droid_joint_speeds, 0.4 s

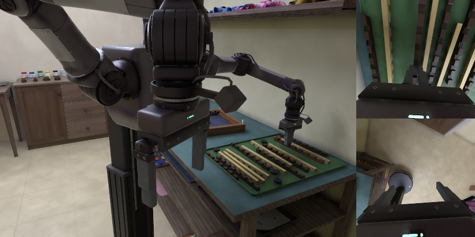R joints -12 137 20 105 -76 44 125, 433 -358 389, 0 0 -100, 0 -100 0, 110. L joints 67 83 -89 65 -68 7 46, 367 642 64, 1 0 -100, -45 -89 0, 12. Torso joints 827. Base. Camera 643 -621 608, -58 74 -34, 79 62 0

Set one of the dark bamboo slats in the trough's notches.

[-0.01, 0.01, 0.00, 0.00, 0.00, 0.00, 0.00, 0.00, 0.20, 0.12, 0.19, 0.11, -0.37, -0.12, -0.05, 1.00, 0.000, 0.000, 0.000, 0.000]
